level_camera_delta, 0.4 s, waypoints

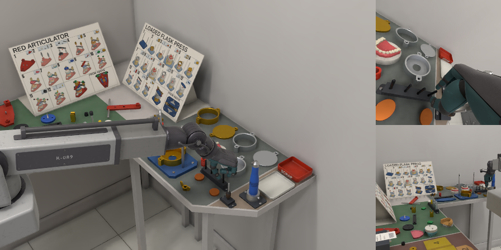R 111 1129 1309, 1 100 0, 96 0 27, 6, tips 15 30 122, 15 66 123, 6 37 87, -9 32 78, -18 33 70. Base. Camera 2029, -1 57 82, 100 1 0

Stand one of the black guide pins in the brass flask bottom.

R500500500501501500494t506510500i505490498m500500500r500500499l500500501
